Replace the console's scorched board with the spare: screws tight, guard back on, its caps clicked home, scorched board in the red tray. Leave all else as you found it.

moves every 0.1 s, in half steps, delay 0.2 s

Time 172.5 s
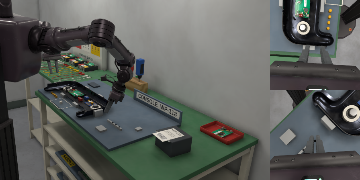C520 R470648582458591502504500600006e472542524 L377635689521594473420500440031e301542671

R433494611500536500500
R432496609501536501500
R432498609501536501500
R434498608500536500500
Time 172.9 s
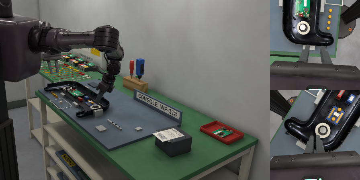C520 R456645606460591512530500595006e477549530 L377635690521594472420500440031e301542671

R432498609500536500500
R432498609501536499500
R435498609501536499500
R437498605500536500500e507546613
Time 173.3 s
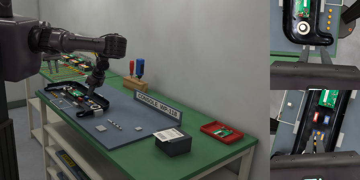C520 R441645631465591523555500584006e484560546 L377635690521594473420500440031e301542671

R444504590500532500500
R458512569501524499500
R473526539501514499500
R488534517500506500500
